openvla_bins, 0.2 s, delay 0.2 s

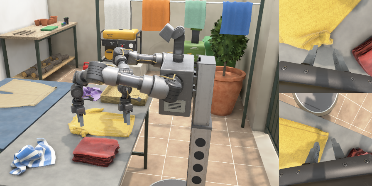R -75 175 1803, 6 97 22, 41 18 -89, 35. L -352 176 1790, 2 91 41, 41 37 -83, 44. Base. Camera 923, 1 -93 -37

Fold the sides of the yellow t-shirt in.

127 127 128 134 154 128 80 127 127 128 126 153 140 94 128 128 128
